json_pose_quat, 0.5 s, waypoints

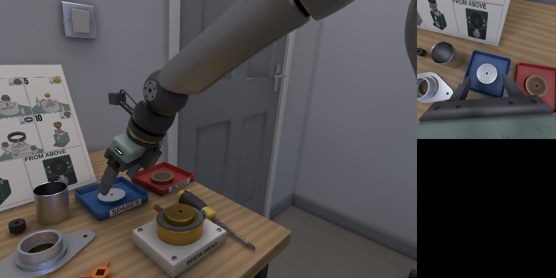R 613 181 56, 47 17 -86, 34 -94 0, 72. Camera 134 433 323, 65 -70 -31, -72 -69 5
{"arm": {"position": [0.613, 0.181, 0.056], "rotation": [0.045, -0.950, -0.168, -0.258], "gripper": 0.072}}

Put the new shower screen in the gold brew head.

{"arm": {"position": [0.632, 0.189, 0.020]}}
